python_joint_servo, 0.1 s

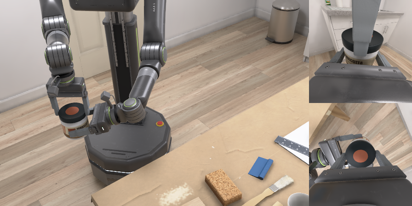R joints 65 -16 42 0 -102 -161, 642 40 171, 0 0 -100, 14 -99 0, 90. L joints 36 7 49 85 -75 88, 641 40 114, 18 -95 -24, -98 -18 0, 89. Torso joints 731. Camera 1444 498 860, -78 -17 -61, -18 98 -5
right.servo_j([1.127, -0.273, 0.726, -0.001, -1.785, -2.809])
right.gripper.move(0.090)
left.servo_j([0.633, 0.114, 0.863, 1.483, -1.301, 1.533])
left.gripper.move(0.089)
torso.move(0.731)

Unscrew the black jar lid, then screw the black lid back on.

right.servo_j([1.123, -0.272, 0.740, 0.004, -1.795, -2.928])
right.gripper.move(0.080)
left.servo_j([0.642, 0.115, 0.846, 1.489, -1.312, 1.523])
left.gripper.move(0.079)
